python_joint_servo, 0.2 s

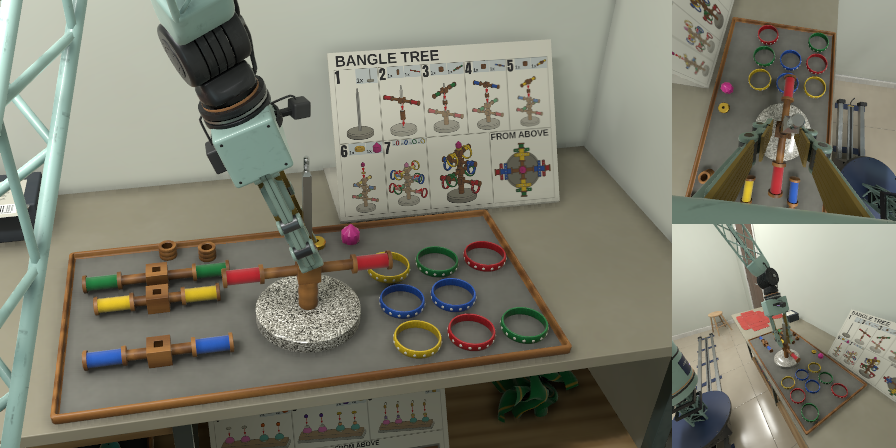R joints 18 39 112 -41 29 108, 711 -335 947, 1 -34 -94, -100 -1 0, 44. Torso joints 144. Camera -222 -197 1642, 80 -16 -57, -19 -98 1
arm.servo_j([0.311, 0.676, 1.947, -0.722, 0.514, 1.888])
arm.gripper.move(0.044)
torso.move(0.144)

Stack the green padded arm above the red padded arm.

arm.servo_j([0.305, 0.657, 1.945, -0.696, 0.533, 1.864])
